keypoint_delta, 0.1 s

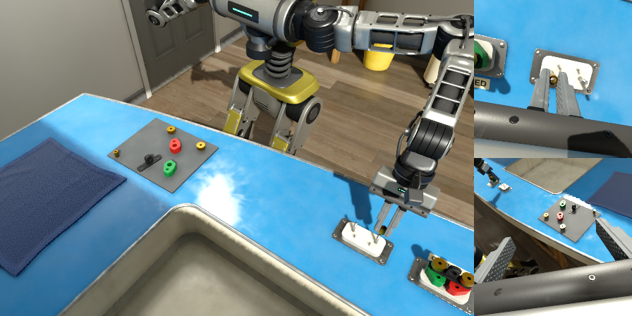R -266 365 1027, 22 44 -87, -97 -2 -25, 110. L 288 615 391, -20 94 -26, -80 0 60, 11. Base. Camera 688, -2 72 70, 100 3 0

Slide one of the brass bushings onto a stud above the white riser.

L499504500508499494492499507
